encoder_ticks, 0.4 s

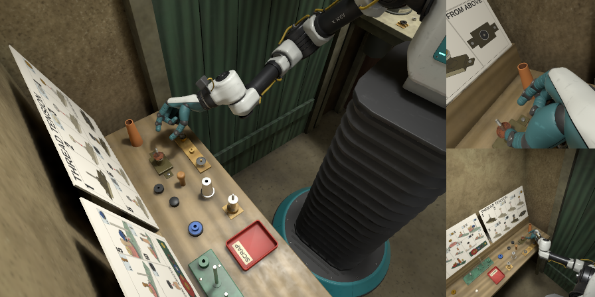R joints -14 39 100 -17 -46 133, 460 -495 110, 78 11 -62, 14 -99 0, 23, tips 15 20 124, 15 73 126, 6 43 74, -10 41 66, -22 39 59. Torso joints 442. Base. Camera 727 17 774, -41 -43 -80, -71 71 -1
1890,2488,3183,1854,1526,3560,23,15,20,124,15,73,126,6,43,74,-10,41,66,-22,39,59,442,0,0,2048

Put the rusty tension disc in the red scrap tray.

2006,2411,3039,1921,1638,3362,23,15,20,124,15,74,126,6,43,75,-10,40,65,-21,39,59,442,0,0,2048
